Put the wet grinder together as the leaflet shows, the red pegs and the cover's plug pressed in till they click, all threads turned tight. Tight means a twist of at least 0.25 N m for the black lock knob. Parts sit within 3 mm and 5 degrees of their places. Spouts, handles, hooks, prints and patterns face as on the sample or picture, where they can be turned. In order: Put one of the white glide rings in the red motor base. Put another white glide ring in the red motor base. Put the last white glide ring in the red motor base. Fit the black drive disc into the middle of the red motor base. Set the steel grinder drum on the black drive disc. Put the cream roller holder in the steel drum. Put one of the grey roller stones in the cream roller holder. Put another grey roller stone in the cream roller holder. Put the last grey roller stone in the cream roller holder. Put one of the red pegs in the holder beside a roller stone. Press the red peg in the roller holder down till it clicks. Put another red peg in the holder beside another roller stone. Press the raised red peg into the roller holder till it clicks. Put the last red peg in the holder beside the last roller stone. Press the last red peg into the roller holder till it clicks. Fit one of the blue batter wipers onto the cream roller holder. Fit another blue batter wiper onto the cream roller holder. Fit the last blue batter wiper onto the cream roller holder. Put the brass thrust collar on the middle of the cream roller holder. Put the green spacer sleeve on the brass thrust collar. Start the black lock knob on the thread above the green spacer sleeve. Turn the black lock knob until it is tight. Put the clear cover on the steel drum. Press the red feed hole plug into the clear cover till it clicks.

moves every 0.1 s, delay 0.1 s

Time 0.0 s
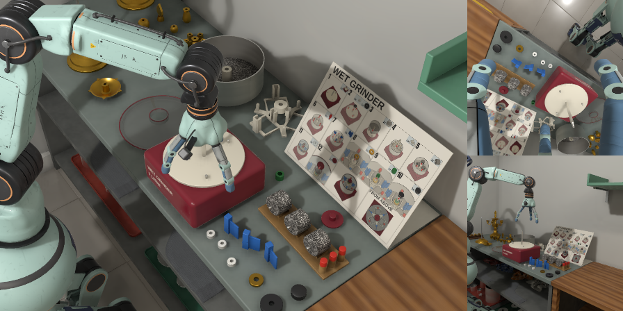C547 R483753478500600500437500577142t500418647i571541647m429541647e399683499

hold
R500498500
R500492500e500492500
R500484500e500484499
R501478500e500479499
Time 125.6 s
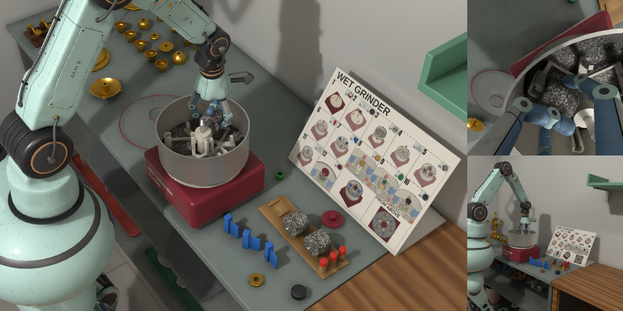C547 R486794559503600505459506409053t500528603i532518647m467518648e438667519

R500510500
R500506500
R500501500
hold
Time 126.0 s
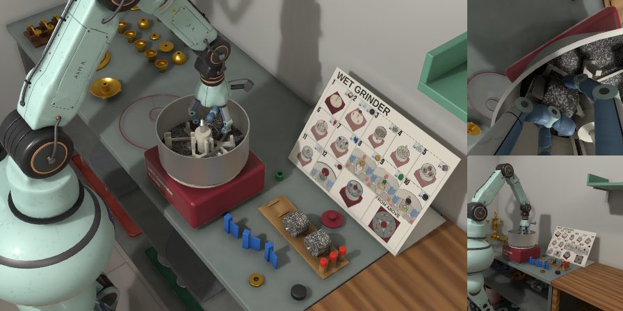C547 R486799559502600505459506409053t500528603i532518647m467518648e440669521

hold
Ri506504500m496503500
Ri510506500m493504500
Ri512507500m491505500
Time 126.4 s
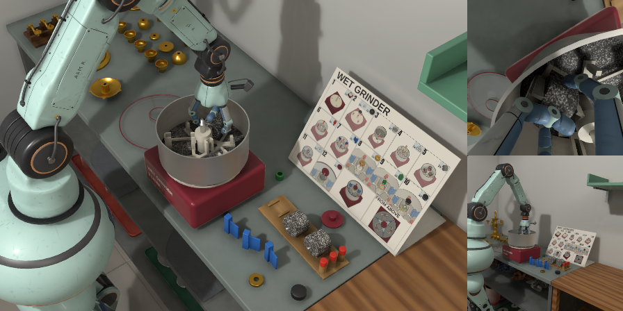C547 R486799559503600505459506409054t500528603i534519647m466518648e440669521

R500501500i506503500m495503500
Ri499499500m500500499
Ri495497499m503499499
hold
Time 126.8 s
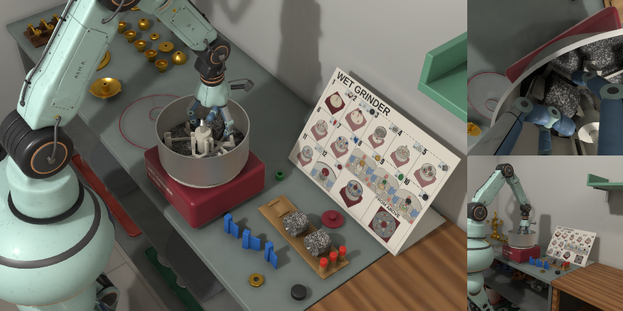C547 R486799559503600505459506409066t500528603i542524647m460522648e440669521

hold
hold
hold
R500491500
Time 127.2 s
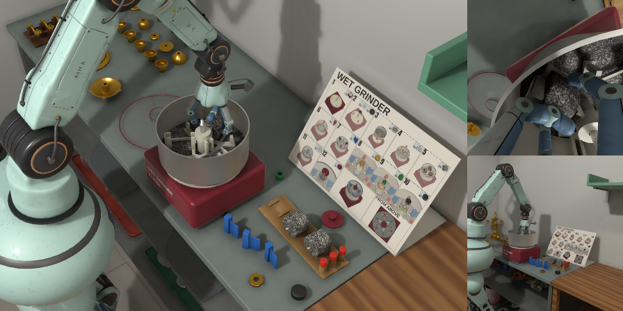C547 R486799559503600505459506409061t500528603i538522646m462522647e440669521

R500483500
R499477499
R500474498500501500500
R506472494500503499500
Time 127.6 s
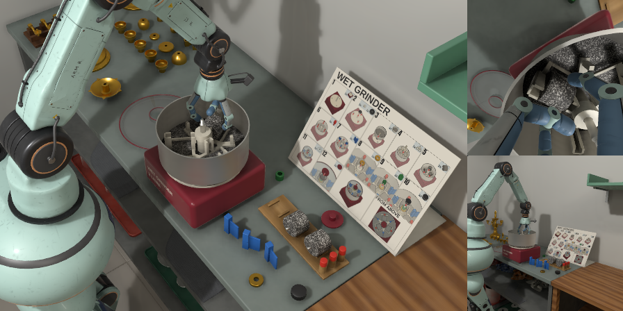C547 R486793559503600505459506409061t500528603i538522646m462522647e437666518

R513472487500505499500
R522474478499506498500i499500500
R529478471499507498500
R533480468500507498500
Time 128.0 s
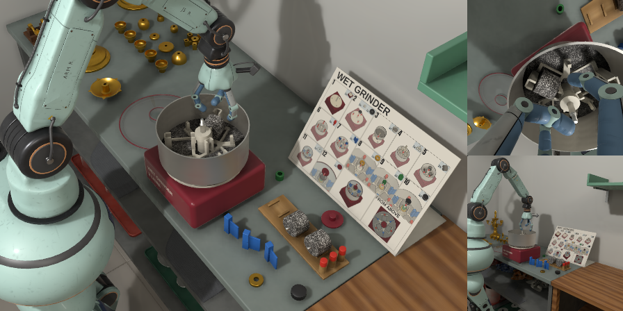C547 R492781553505600505453507412061t500528603i538522646m462522647e433661512

R534482467500507498500
R534488467499507497500
R535495466499508497500
R534505467499508497500
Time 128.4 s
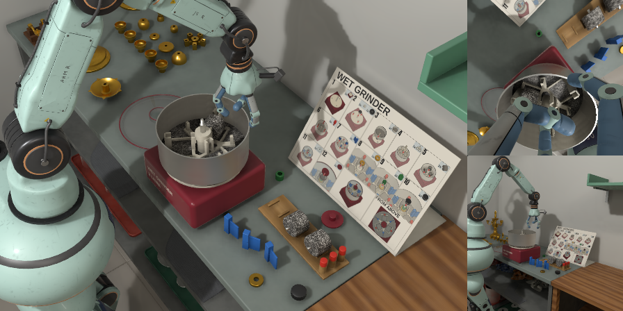C547 R506773538509600504444508418061t500528603i538522646m462522647e435661506

R533514468500508497500
R531523470500508497500
R528530472500508497500
R527533474500507497500
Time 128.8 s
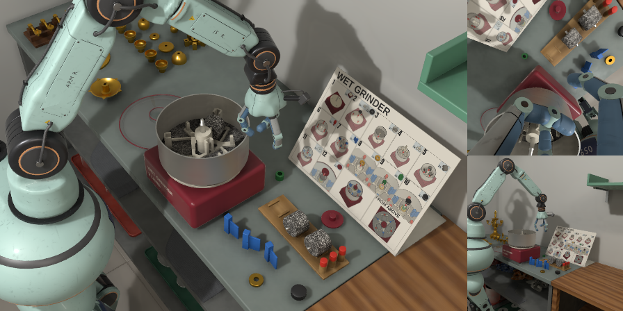C547 R521779524513599503435511425061t500528603i538522646m462522647e444665503

R526535475500507497500
R525535476500507497500
R524536476500507497500
R523538478500507497500
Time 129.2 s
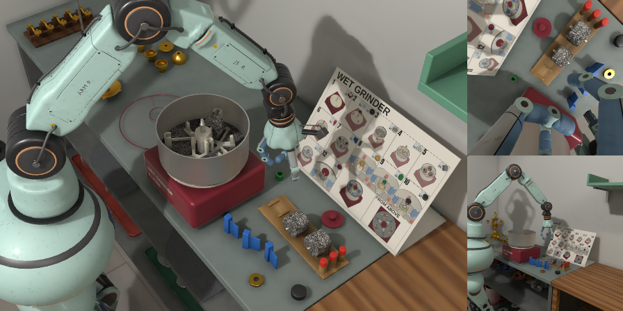C547 R533794512516599502427513433061t500528603i538522646m462522647e457674501

R520539481500507497500
R512539488500506497500
R505538495500505498500
R501528500500503498500
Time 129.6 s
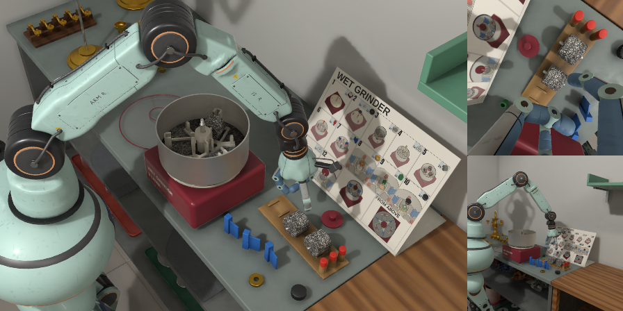C547 R541811504520598500421516440061t500528603i538522646m462522647e468685498

R499517501
R499508500
R500502500
hold
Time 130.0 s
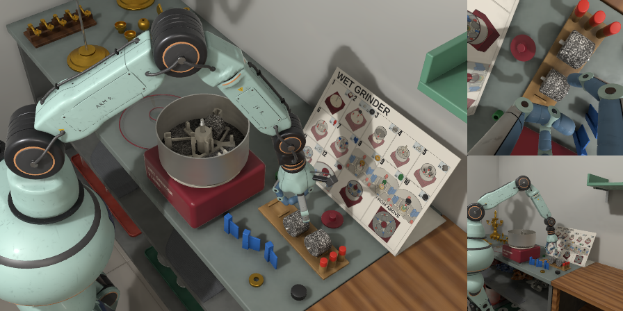C547 R541820504521598500420517443061t500528603i538522646m462522647e472691499

hold
R499507502
R499514503500501501500
R499517502
R500517501
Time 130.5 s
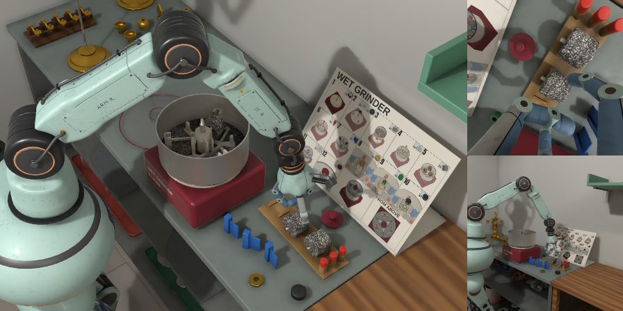C547 R541823505521598499420517443061t500528603i538522646m462522647e473693500

R501517500
R501516499
R501515498
R501512498
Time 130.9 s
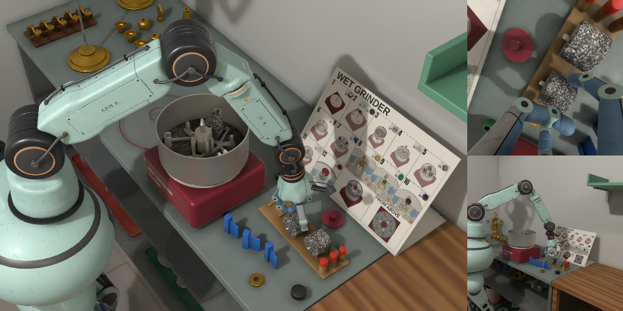C547 R541830505520598499419516443061t500528603i538522646m462522647e476698500

R500507499
R500502500
hold
hold
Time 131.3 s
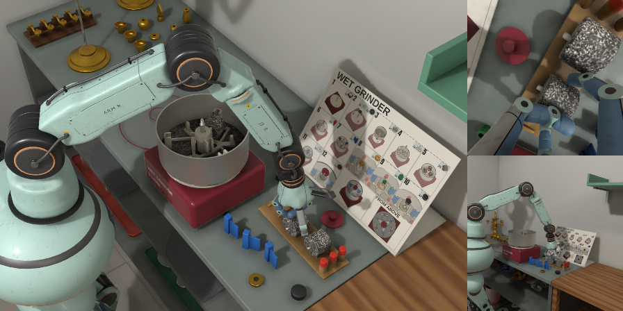C547 R541833504521598499419517443061t500528603i538522646m462522647e477700500

Ri493496500m507496500
hold
hold
Ri493496500m505498500
Ri490495499m508498499
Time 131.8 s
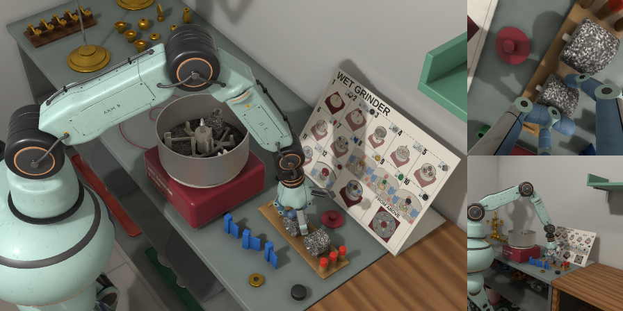C547 R541833504521598499419517443055t500528603i534519647m466519647e477700500

Ri488494498m511498498
Ri486495497m514498497
Ri485497496m516498496
Ri484500496m517498496
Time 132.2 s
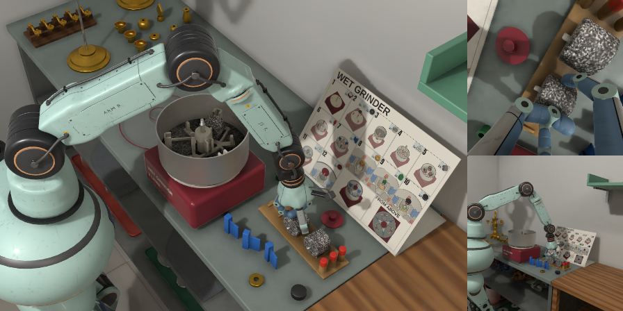C547 R541833504521598499419517443053t500528603i533516647m466518647e477700500

hold
hold
hold
R500494500
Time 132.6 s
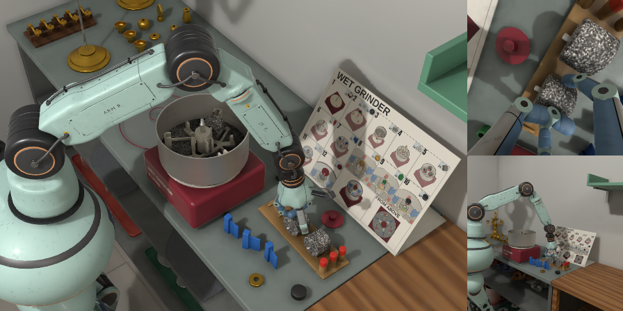C547 R541833504521598499419517443052t500528603i532517647m466518647e477700500

R500487500
R500484500
R500485500
R500491500
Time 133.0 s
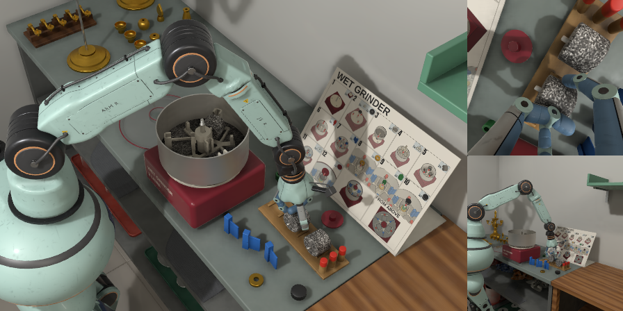C547 R541829504521598499419517443053t500528603i532517647m466518647e476697500

R500496500
hold
hold
R497492501500497500500
